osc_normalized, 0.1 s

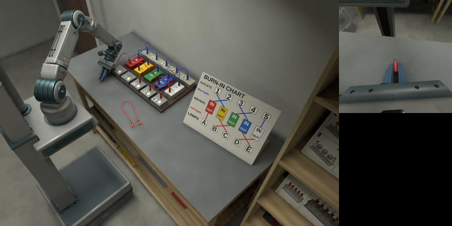R 411 207 17, -70 -16 -69, -22 97 0, 11. Base. Camera -138 -1042 1164, 44 49 -75, 74 -67 -1

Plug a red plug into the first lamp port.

[-0.001, 0.002, 0.063, 0.008, -0.046, 0.026, 1.00, 0.000, 0.000, 0.000]
